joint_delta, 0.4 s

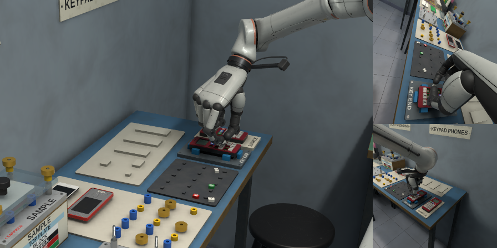R joints 22 24 95 14 86 -135, 586 -69 53, -4 2 -100, 30 95 1, 0, tips 25 51 155, 26 80 156, 9 63 92, -15 60 82, -31 59 74. Torso joints 425. Base. Camera 42 1292 705, 40 -83 -38, -89 -45 5

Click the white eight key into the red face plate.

R499577401373650335500t500504498i501496498m500500500r500500500l501500500 B500500500
